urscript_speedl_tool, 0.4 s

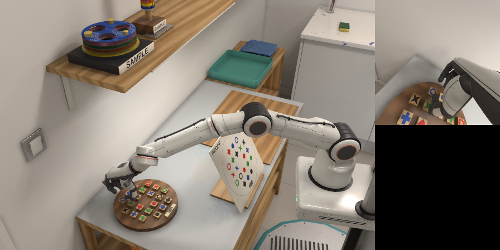R -298 1168 1068, -2 100 -3, -87 0 49, 27, tips 23 32 156, 23 99 156, 9 62 104, -14 57 90, -31 57 81. Base. Camera 1971, -1 60 80, 100 2 0

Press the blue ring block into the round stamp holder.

speedl(in_tool([-0.002, 0.045, 0.021, -0.01, -0.08, -0.04]), a=5)
rq_move(204)
set_thumb([0.001, 0.002, -0.002])
set_index([0.000, 0.000, 0.000])
set_middle([0.001, 0.000, 0.003])
set_ring([0.000, 0.000, 0.006])
set_little([0.002, 0.000, 0.005])
set_base([0.000, 0.000, 0.000])
